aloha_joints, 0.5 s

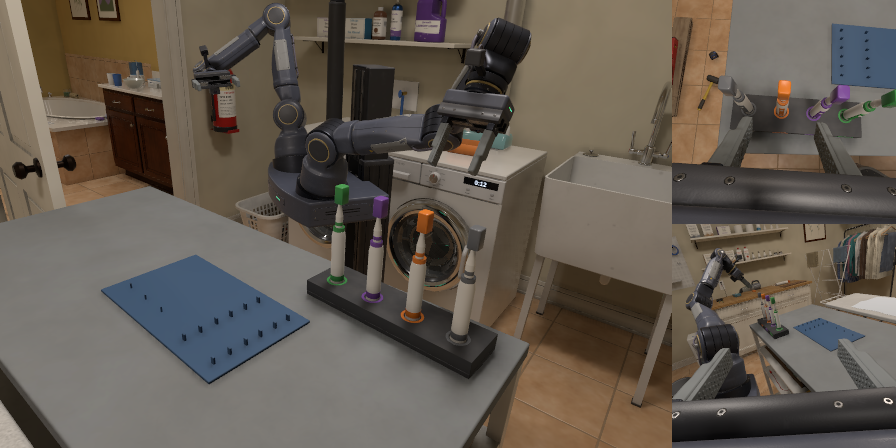R joints 23 2 6 119 59 94 59, 315 -117 334, -5 100 -7, 100 5 -8, 110. L joints 130 59 141 50 101 -102 -37, 51 765 305, 50 25 -83, 45 -89 0, 64. Torso joints 521. Base. Camera 508 1372 502, -35 -85 -40, -93 36 3
[2.262, 1.033, 2.459, 0.867, 1.762, -1.786, -0.644, 0.58, 0.396, 0.036, 0.097, 2.077, 1.027, 1.633, 1.038, 1.00, 0.521, 0.000, 0.000, 0.000]

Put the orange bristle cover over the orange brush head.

[2.259, 1.030, 2.544, 0.837, 1.700, -1.858, -0.661, 0.58, 0.396, 0.034, 0.097, 2.076, 1.028, 1.634, 1.041, 1.00, 0.521, 0.000, 0.000, 0.000]
